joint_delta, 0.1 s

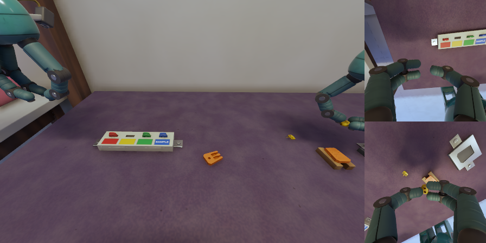R joints 54 75 -48 112 -99 87 -2, 413 -318 78, 0 0 -100, -65 -76 0, 5, tips 0 -13 128, 12 10 130, -12 9 130. L joints 76 71 -64 115 -91 87 -40, 416 240 132, -1 0 -100, -18 -98 0, 16, tips 0 17 130, 12 -16 130, -12 -16 130. Torso joints 475. Base. Head 0 36. Camera 195 0 243, 81 0 -59, 0 -100 0

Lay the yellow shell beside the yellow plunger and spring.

R527474482465500503233497t500502499i500499498m500498499 L500500500500500500500501t500499500i500500500m500501500 B500500500 E500499
